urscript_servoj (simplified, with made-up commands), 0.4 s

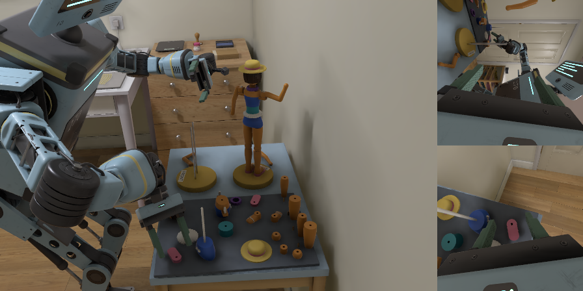R joints 113 55 -117 130 37 -98 141, 425 -347 51, 36 -53 -77, -83 -56 0, 63. L joints 53 61 -22 97 149 -80 -6, 442 271 243, -12 -99 -6, -22 -4 97, 110. Torso joints 352. Base. Camera 595 -1066 741, -6 87 -49, 100 4 -5
right: servoj([1.9712, 0.9627, -2.0483, 2.2677, 0.6504, -1.7147, 2.4561])
right: rq_move(108)
left: servoj([0.9327, 1.0706, -0.3847, 1.6916, 2.6082, -1.4049, -0.1031])
left: rq_move(0)
set_torso([0.352])
set_base([0.000, 0.000, 0.0000])

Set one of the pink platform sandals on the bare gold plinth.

right: servoj([1.9136, 0.9301, -2.0572, 2.2158, 0.6094, -1.6966, 2.4824])
right: rq_move(136)
left: servoj([0.9323, 1.0712, -0.3844, 1.6924, 2.6085, -1.4044, -0.1029])
